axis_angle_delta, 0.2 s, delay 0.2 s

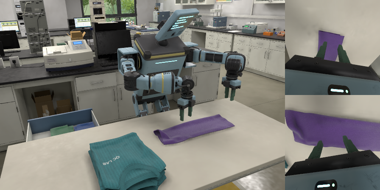R 541 -69 900, 0 1 -100, -35 94 1, 66. L 550 234 968, -1 0 -100, 100 0 -1, 36. Base. Camera 1538 -740 1516, -86 35 -37, 38 92 -3

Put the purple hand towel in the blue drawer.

right position: -0.1 2.3 -2.4; rotation: 0.03 -0.03 -1.00 10.6
left position: 0.0 0.0 0.0
base: 0.0 0.0 0.0
